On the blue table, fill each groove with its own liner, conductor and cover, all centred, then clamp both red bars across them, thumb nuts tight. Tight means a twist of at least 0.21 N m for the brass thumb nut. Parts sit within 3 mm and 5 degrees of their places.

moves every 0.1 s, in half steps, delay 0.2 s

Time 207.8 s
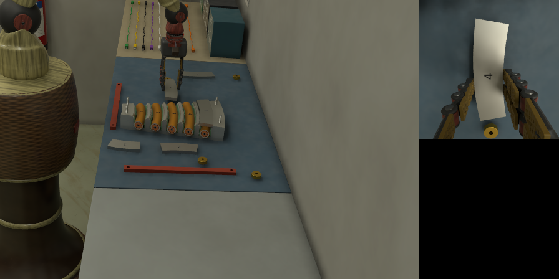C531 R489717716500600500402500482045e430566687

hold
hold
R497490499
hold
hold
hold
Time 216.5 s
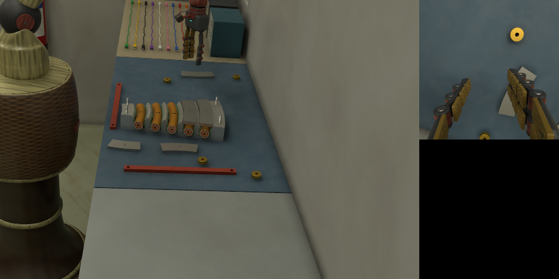C531 R509699746501600499448501585060e435571699

R500570558502536499500
R500570528502518499500
R499556509
R499528498
R496508495
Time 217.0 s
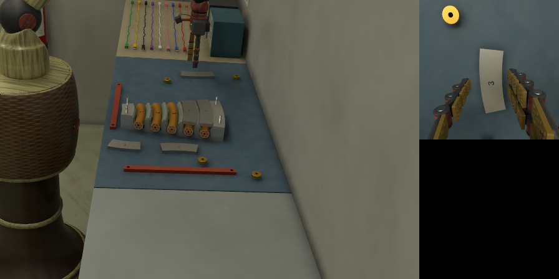C531 R510713765499600499486501599060e440585712

hold
hold
hold
hold
R499516498500502500500
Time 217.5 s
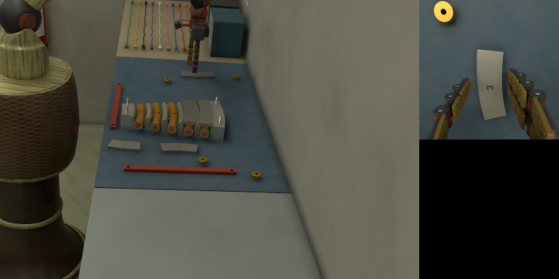C531 R510717765500600500486500599060e441587713

R501532497
R499538498
R500524500
R497512499
hold
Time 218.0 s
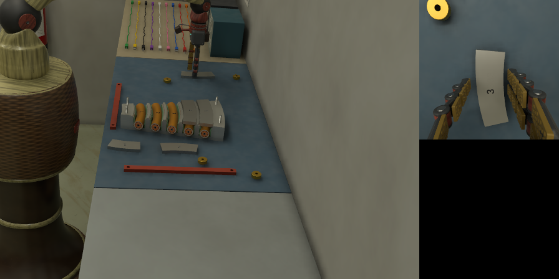C531 R510722766500600500487500599060e443591714

hold
R497494497500500500475
hold
hold
hold
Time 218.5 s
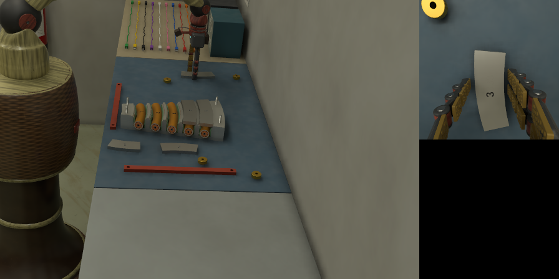C531 R510724766500600500487500599060e443592714

hold
hold
hold
hold
hold
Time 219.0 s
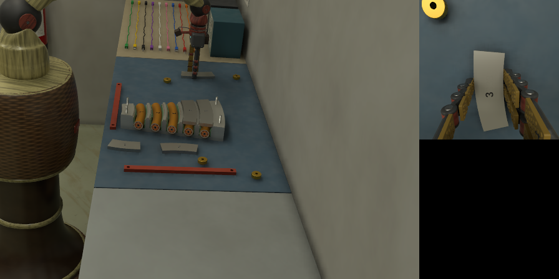C531 R510724766500600500487500599046e443592714

hold
R497494499
R499482498
R499468498
R500446500501500497500
R497430499501498497500
R497410491502492499500
R497400480500484500500
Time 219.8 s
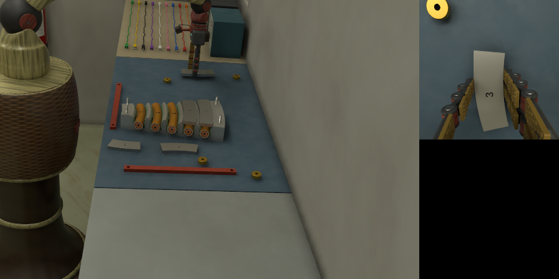C531 R510720766500600500487500599046e442589713

R495400457500476500500
R492410433500472500500
R489434406500470500500
R487456392500468500500
R484480382500466500500
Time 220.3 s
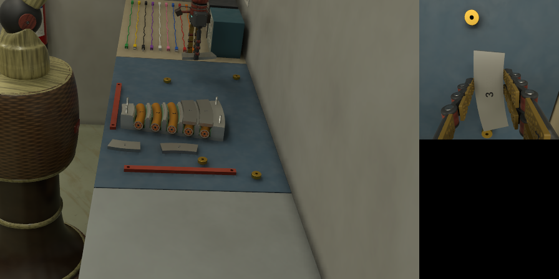C531 R509699758500600500472500596046e436574705

R486488383500466500500
R485492384499466498500
R485492384497464499500
R484492382497464499500
R484494382500462500500
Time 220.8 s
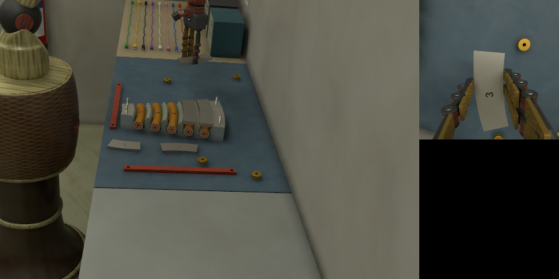C531 R506694730500600501445499584046e430563689

R484494382500462500500
R484492382500464500500
R484492382499464498500
R486492382499464498500
R484494382498464501500
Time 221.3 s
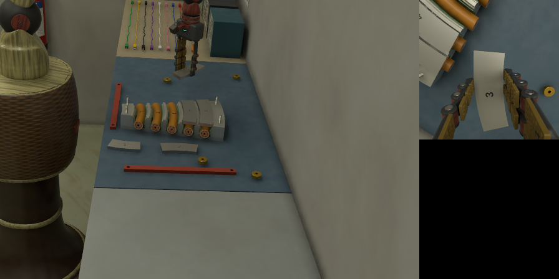C531 R502694700500600501421499561046e426557675

R486494383498466501500
R486494383499468498500
R486494383499470498500
R484494382500470500500
R485496384500472500500
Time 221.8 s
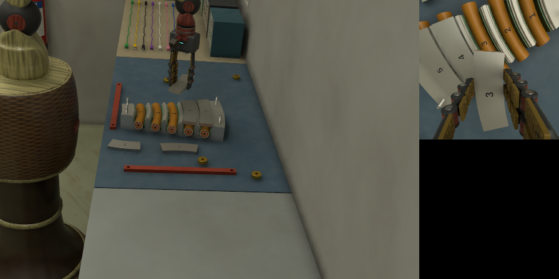C531 R499694671500600501406500534046e422554662

R486508394499478498500
R488520411497486499500
R491532441498492501500
R494536468
R498536488
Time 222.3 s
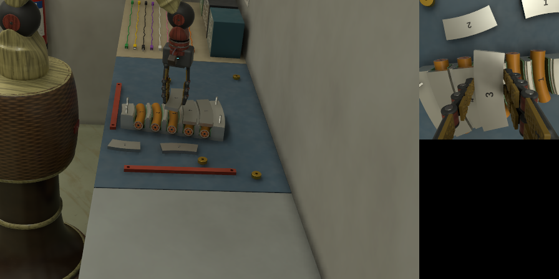C531 R495697642500600500401500512046e422555650

R499526496
R496514501
hold
hold
R499492498
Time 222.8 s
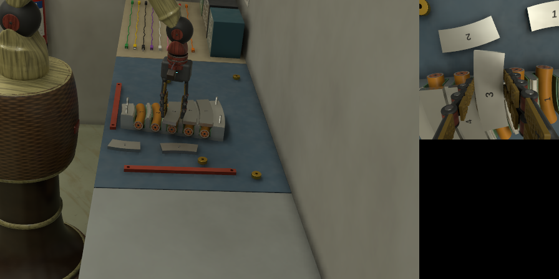C531 R495705639500600500401500511046e426558649

hold
hold
hold
R498494501
hold
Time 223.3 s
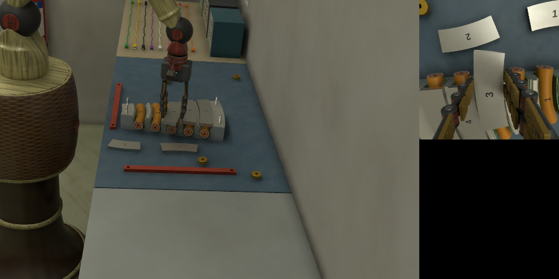C531 R495705639500600500401500511046e426558649

hold
hold
R496508500
R493522498
R494526500
R498514501499500498500
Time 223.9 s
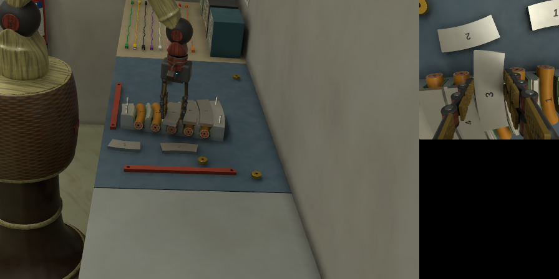C531 R495707639500600500401500511046e427558649

R498506501
R498500501
R500498500
hold
R498496501
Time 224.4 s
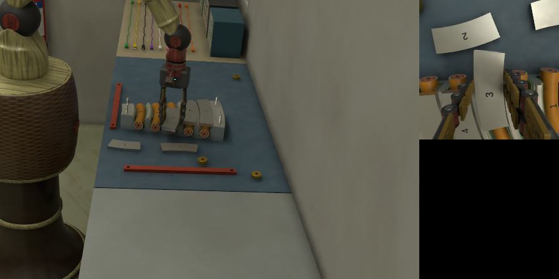C531 R495711640500600500401500511046e429561649

R496496500
hold
R498500501500500500510
R498500501500500500505
hold
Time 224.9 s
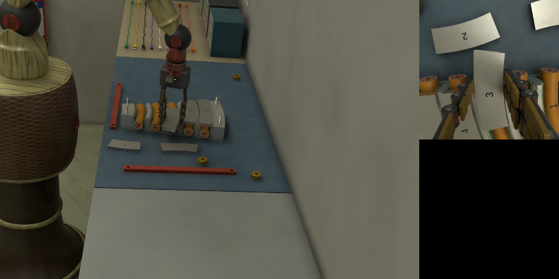C531 R495711640500600500401500511046e429561649

hold
R497498493499502498500
R492498460499512498500
R487500424499522498500
R479502399500520500500
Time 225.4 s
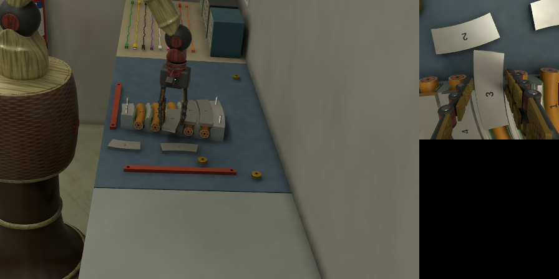C531 R495711639500600499401500512051e430561649

R478504401500512500500
R495502440
R513500482
R520496525498494501500
R517496547498490501500
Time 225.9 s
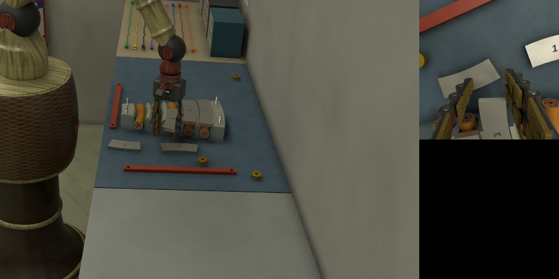C531 R492713619501600500403500524051e429562639

R512496555497488499500
R510496556499486498500
R509496554502486499500
R508498550502486499500
R506498538502490499500
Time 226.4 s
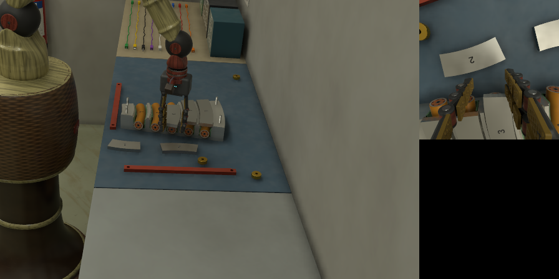C531 R497712630500600499401501514051e431563644

R499498522
R497498503
R497494493500500500500
R497482491
R495468493
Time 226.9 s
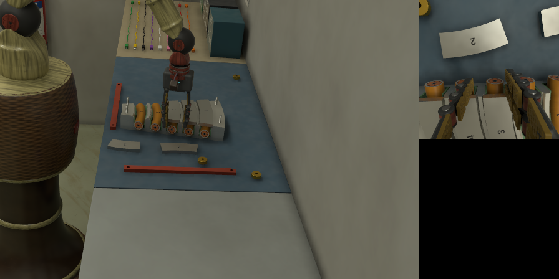C531 R498713636500600499400500509051e432563647

R490462497502502499500
R487468499500504500500
R489480500
hold
hold
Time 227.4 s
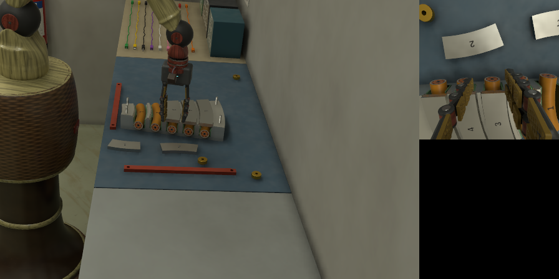C531 R496706635501600499401501510051e427559647

hold
hold
R497478499500512500508
R497464497500528500500
R500464494500550500500
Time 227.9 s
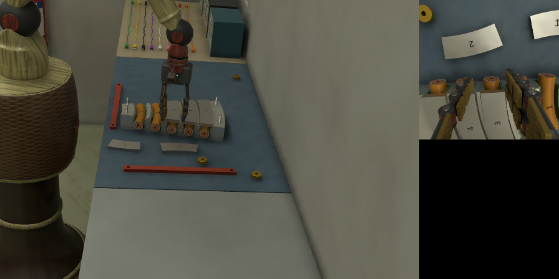C531 R496706636500600499401500511051e427559647

R499478492500564500500
R500488489500574500500
R500492487500574500500
R498494488500574500500
R498494488500574500500
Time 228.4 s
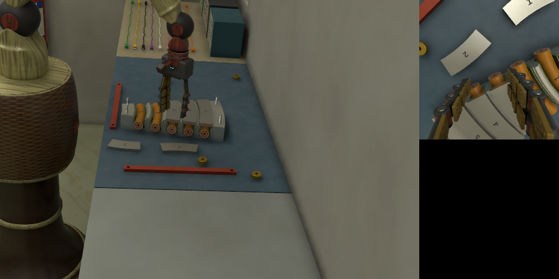C531 R496700634500600499418501557059e424556647

R498494488500576500500
R500494487500576500500
R500496487498574501500
R498496488499574503500
R498496490501574502500
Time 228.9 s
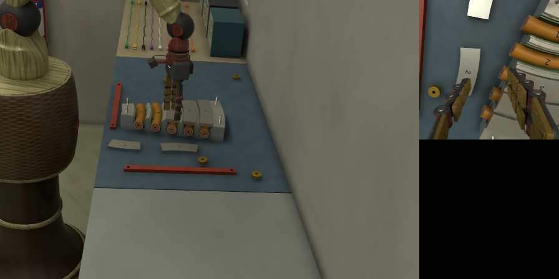C531 R496699631500600500471500596059e424556646

R498496490500574500500
R498496488500574500500
R498496488498576501500
R498496490498576501500
R498498490498574501500
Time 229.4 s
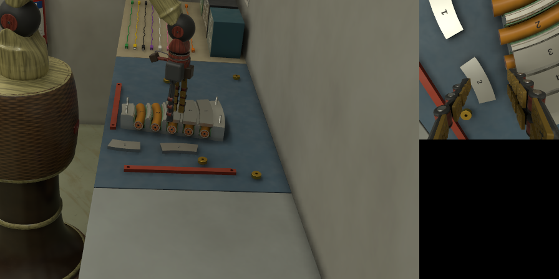C531 R496699628499600500535500594059e424556645

R498500490500574500500
R498500490500574500500
R498500490500574500500
R498502490498574501500
R498502490498574501500
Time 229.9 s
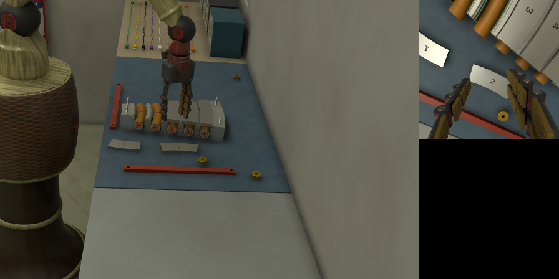C531 R496700626499600500585501552059e425557643

R497504493498574501500
R497504493499576498500
R497506493499576498500
R497504493500574500500
R498506494498574501500
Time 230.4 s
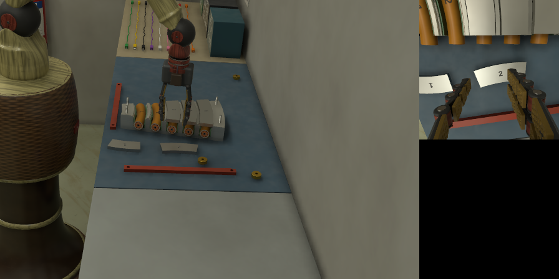C531 R497701623499600500599501488059e426558642

R500506494498574501500
R499508496498574501500
R499508496500574500500
R499508496500574500500
R498508494499576498500
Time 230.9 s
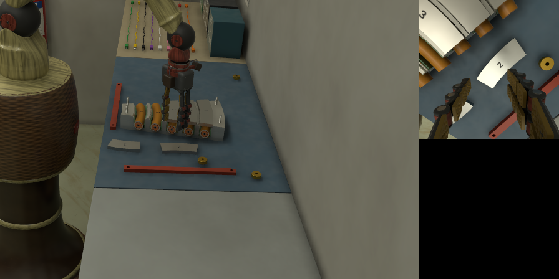C531 R497704622499600500572501430059e427559641

R498512494497572499500
R498526494498560501500
R498542494500542500500
R498552494500522500500
R497548497
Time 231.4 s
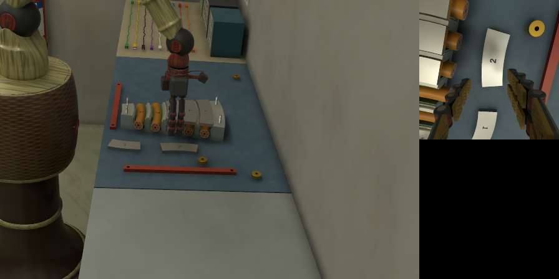C531 R497709620499600500520500402059e429561640

R497528499
R496508501499500498500
hold
hold
hold
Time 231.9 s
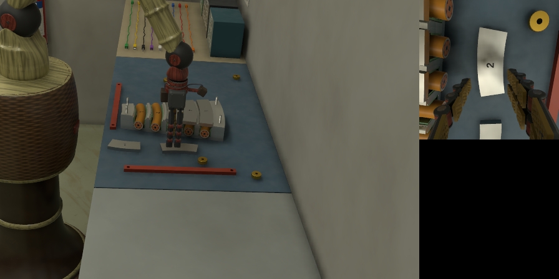C531 R497717620500600500514500401059e434566638

hold
R503514497500498500500
R507530495
R505538496
R503528497
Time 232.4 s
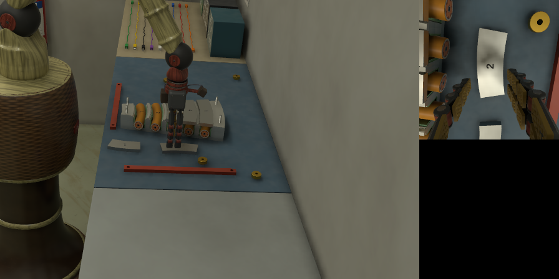C531 R497719620500600500514500401059e435567638

R497514499
hold
hold
R498496501500500500475
hold
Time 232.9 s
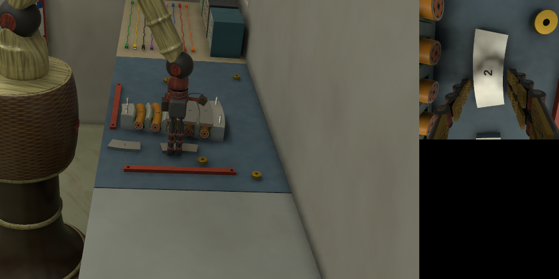C531 R498725619500600500515500401059e438571636

hold
hold
R498496501
hold
hold
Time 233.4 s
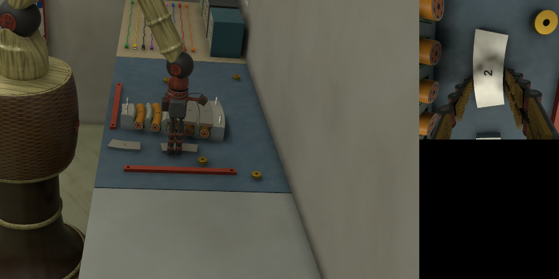C531 R498725619500600500515500401049e438571636

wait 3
R498494501
R498488501
R498478501
R500462500
R500452500
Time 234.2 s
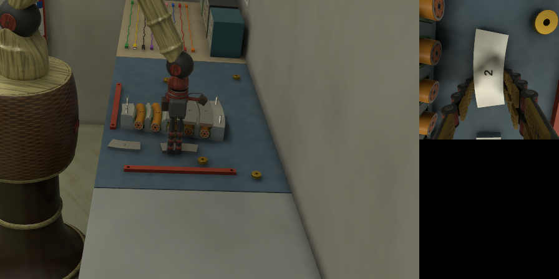C531 R498724619499600500514501401046e438571636

R500448500
R498454501
R500468500
hold
hold
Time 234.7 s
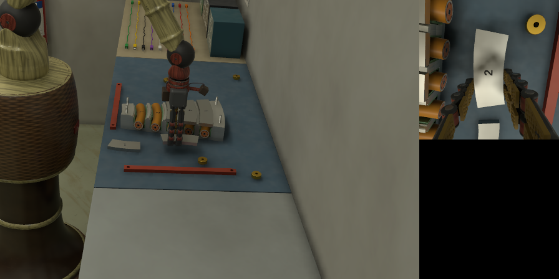C531 R498715619500600500514500401046e433566638

hold
hold
R496482501499484498500
R496472501499468498500
R499466503499460498500
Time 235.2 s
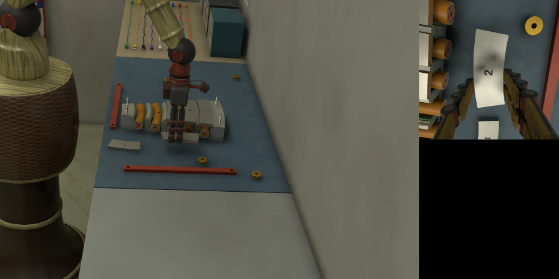C531 R498714619499600500514500401046e433565638

R498470505502460499500
R498472505502460499500
R496474506500460500500
R496472506499458498500
R495472508499458498500
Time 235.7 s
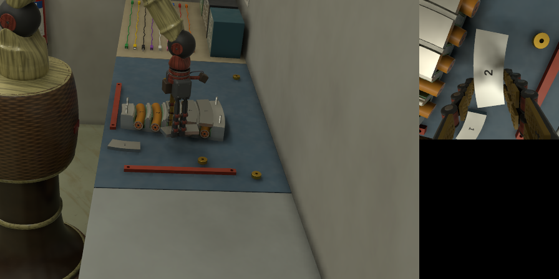C531 R498708620500600500545500411046e430562639

R495472508502460499500
R495476508502460499500
R495478510502460499500
R495478510500460500500
R494478513500460500500
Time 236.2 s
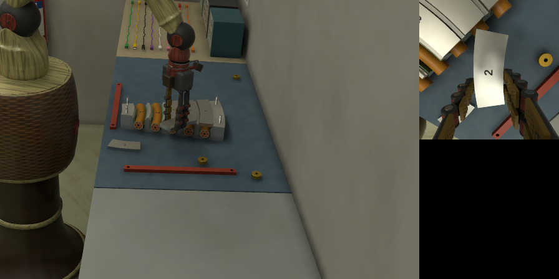C531 R497703622500600500574500433046e426559641

R494480513500460500500
R492482514502460499500
R492482514502460499500
R492482514501460497500
R493484515500460500500
